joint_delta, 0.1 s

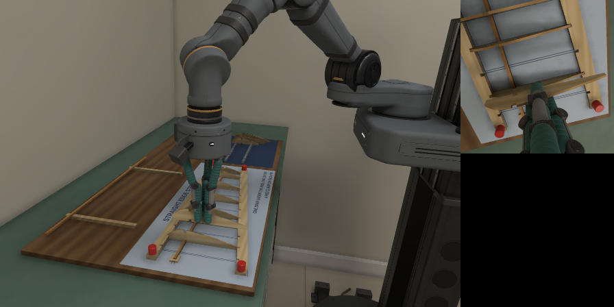R joints -25 -22 47 90 -13 51 94, 488 368 876, 0 -1 -100, -87 -50 1, 7. Torso joints 770. Base. Camera 331 940 1224, 18 -92 -34, -98 -20 4

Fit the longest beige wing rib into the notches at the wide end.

R460516557406490538511498
